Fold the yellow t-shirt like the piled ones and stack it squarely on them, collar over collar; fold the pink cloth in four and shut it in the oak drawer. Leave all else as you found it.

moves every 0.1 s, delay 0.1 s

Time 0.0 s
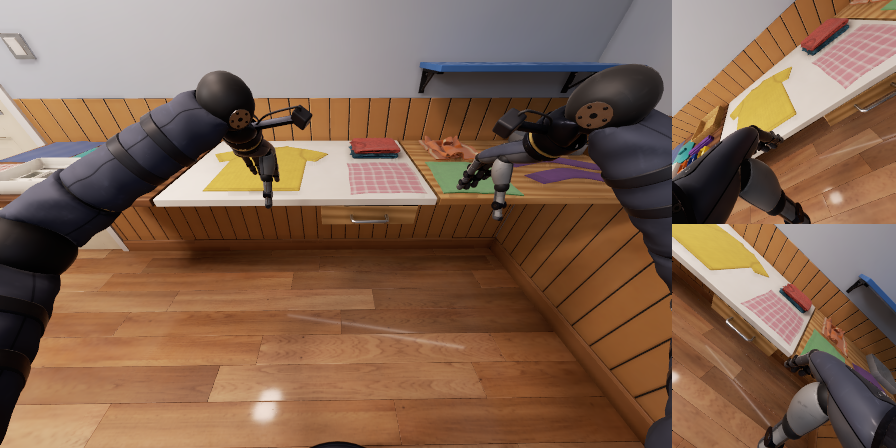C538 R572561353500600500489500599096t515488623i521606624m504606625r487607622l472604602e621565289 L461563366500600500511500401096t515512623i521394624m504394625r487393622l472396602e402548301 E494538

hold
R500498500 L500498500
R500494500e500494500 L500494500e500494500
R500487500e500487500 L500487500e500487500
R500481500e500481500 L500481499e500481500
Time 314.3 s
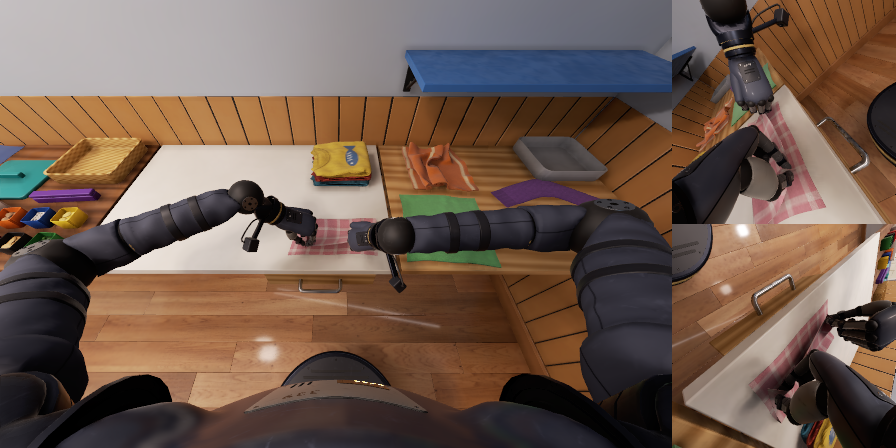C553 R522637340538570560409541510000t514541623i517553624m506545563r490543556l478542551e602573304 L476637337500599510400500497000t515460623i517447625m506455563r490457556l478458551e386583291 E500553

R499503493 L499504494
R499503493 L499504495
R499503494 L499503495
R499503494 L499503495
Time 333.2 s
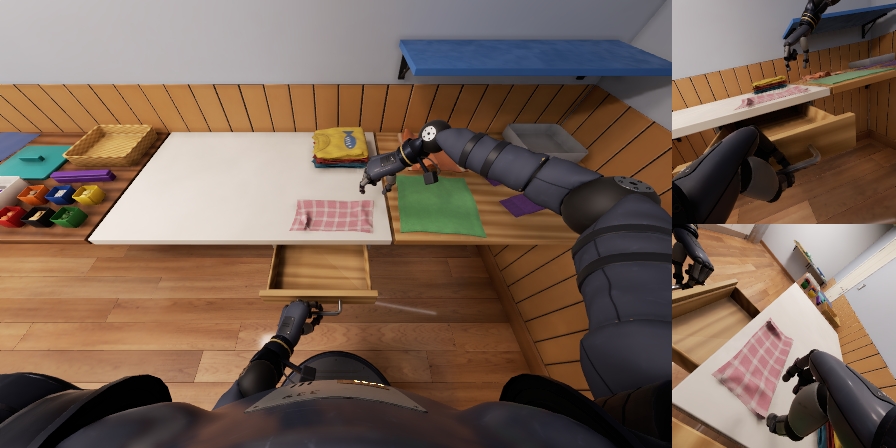C553 R526622374495599515400495498032t515514625i515579626m507544574r490540566l478540560e599565308 L487662295548581533501537407000t515463624i516443626m507455563r490457556l478458550e419616192 E500553

L500497493
L500498493
L500498493
L500497492
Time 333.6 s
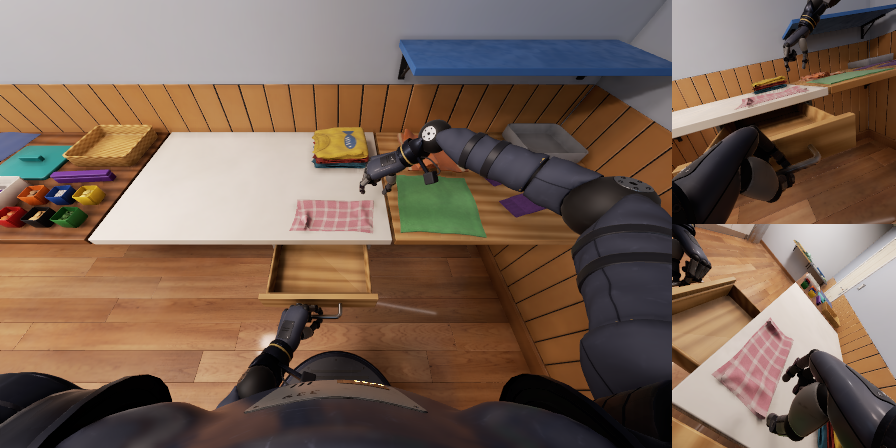C553 R526622374495599515400495498032t515514625i515579626m507544574r490540566l478540560e599565308 L486662293548581533501537407000t515463624i516443626m507455563r490457556l478458550e420614189 E500553

L500497492
L500498493
L500498493
L500498492
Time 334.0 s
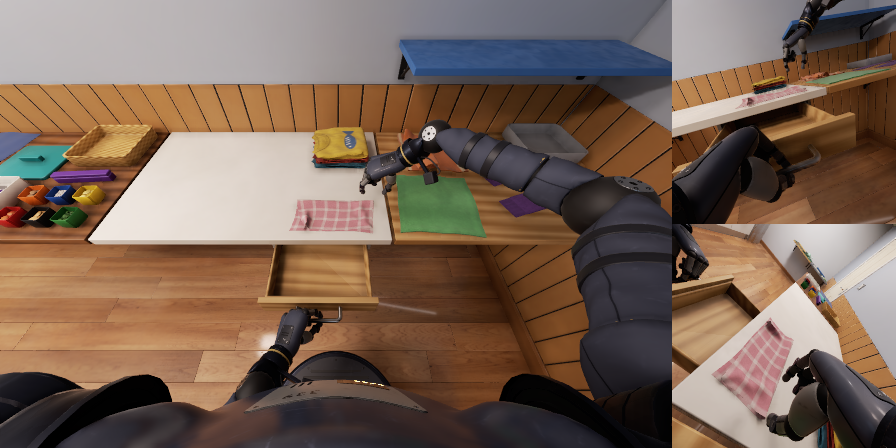C553 R526622374495599515400495498032t515514625i515579626m507544574r490540566l478540560e599565308 L487662290548581533501537407000t515463624i516443626m507455563r490457556l478458550e421612187 E500553

L500497493
L500497493
L500498493
L500498492
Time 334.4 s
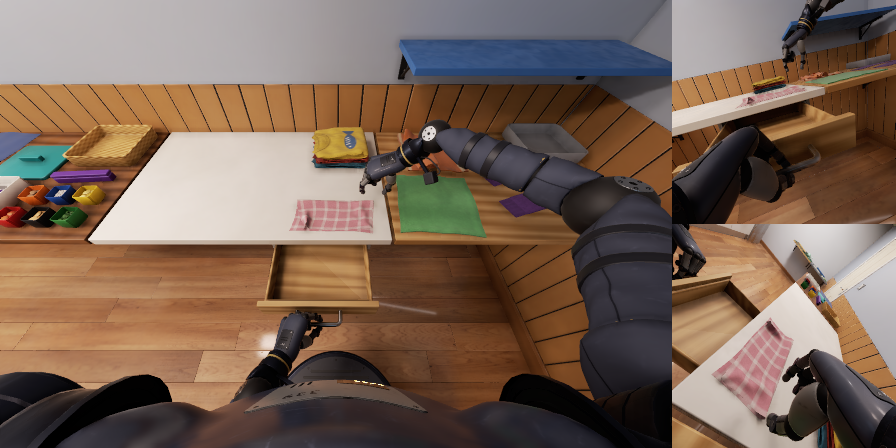C553 R526622374495599515400495498032t515514625i515579626m507544574r490540566l478540560e599565308 L487662288548581533501537407000t515463624i516443626m507455563r490457556l478458550e422610184 E500553

L500498492
L500497493
L500498493
L500498493
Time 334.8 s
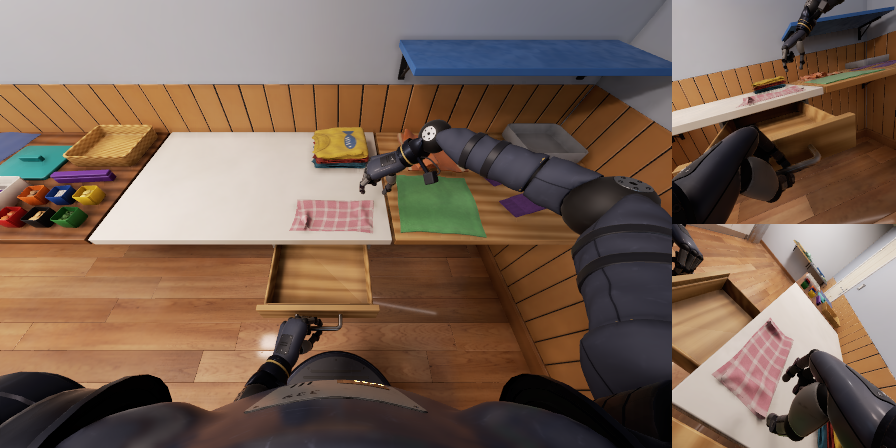C553 R526622374495599515400495498032t515514625i515579626m507544574r490540566l478540560e599565308 L487662285548581533501537407000t515463624i516443626m507455563r490457556l478458550e423609182 E500553

L500498492
L500498492
L500498492
L500498493
